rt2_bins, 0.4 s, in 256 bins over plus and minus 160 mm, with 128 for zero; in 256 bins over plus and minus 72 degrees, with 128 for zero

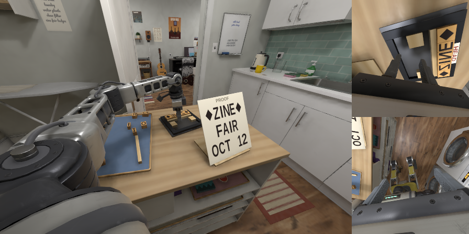R 300 -163 430, 0 0 -100, 0 -100 0, 110. L 510 441 72, 11 -9 -99, 70 71 1, 45. Base. Head 45 32. Camera 103 64 414, 60 60 -52, 71 -71 0

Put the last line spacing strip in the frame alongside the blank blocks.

0 128 128 128 128 128 128 0 27 138 126 133 133 66 151 128 128 128 128 128
